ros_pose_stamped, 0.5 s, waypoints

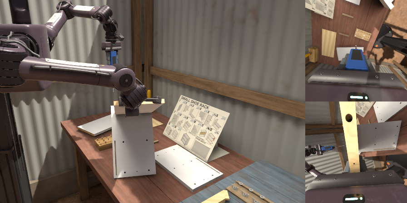R 467 -263 417, 7 89 -45, -3 -45 -89, 16. L 443 270 511, 0 0 -100, -85 -52 0, 42. Base. Camera 346 -1115 711, 23 92 -31, 97 -24 1
right_pose: {position: {x: 0.4668, y: -0.2630, z: 0.4165}, orientation: {x: -0.850, y: 0.031, z: -0.021, w: 0.525}}
right_gripper: {position: 0.0159}
left_pose: {position: {x: 0.4430, y: 0.2703, z: 0.5113}, orientation: {x: -0.872, y: 0.489, z: 0.000, w: 0.002}}
left_gripper: {position: 0.0418}
base: {forward: 0.0000, left: 0.0000, turn_left: 0.000}

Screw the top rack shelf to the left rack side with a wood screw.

right_pose: {position: {x: 0.4582, y: -0.3602, z: 0.3717}, orientation: {x: -0.773, y: 0.025, z: -0.032, w: 0.633}}
right_gripper: {position: 0.0000}
left_pose: {position: {x: 0.4429, y: 0.2700, z: 0.5123}, orientation: {x: -0.872, y: 0.489, z: 0.000, w: 0.003}}
left_gripper: {position: 0.0318}
base: {forward: 0.0000, left: 0.0001, turn_left: 0.000}
